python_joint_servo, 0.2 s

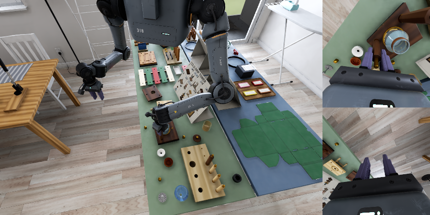R joints -20 11 2 128 33 -111 138, 299 -328 281, 0 0 -100, 21 -98 0, 38. L joints 34 27 -75 90 -71 -48 -153, 327 104 127, 0 0 -100, -94 35 0, 24. Torso joints 786. Base. Camera 767 295 974, -58 -24 -78, -34 94 -3
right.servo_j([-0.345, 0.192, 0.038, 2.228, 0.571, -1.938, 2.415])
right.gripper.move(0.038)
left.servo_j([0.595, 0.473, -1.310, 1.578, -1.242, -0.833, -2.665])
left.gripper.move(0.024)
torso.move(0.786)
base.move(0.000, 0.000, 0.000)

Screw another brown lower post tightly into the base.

left.servo_j([0.596, 0.471, -1.312, 1.578, -1.242, -0.833, -2.671])
left.gripper.move(0.042)
